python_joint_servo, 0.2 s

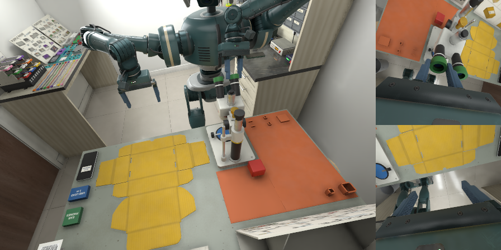R joints 1 109 15 123 -65 93 -144, 320 -358 246, 0 0 -100, 0 -100 0, 110. L joints 135 21 -95 136 -83 74 123, 303 15 267, 50 -12 -86, 8 -98 18, 38. Torso joints 404. Base. Camera 897 -208 667, -69 0 -73, 15 98 -14
right.servo_j([0.013, 1.898, 0.270, 2.152, -1.143, 1.616, -2.508])
right.gripper.move(0.110)
left.servo_j([2.353, 0.362, -1.659, 2.366, -1.450, 1.294, 2.153])
left.gripper.move(0.038)
torso.move(0.404)
base.move(0.000, 0.000, 0.000)

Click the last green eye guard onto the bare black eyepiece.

right.servo_j([0.000, 1.905, 0.274, 2.145, -1.142, 1.608, -2.514])
left.servo_j([2.333, 0.358, -1.685, 2.355, -1.484, 1.285, 2.146])
left.gripper.move(0.000)
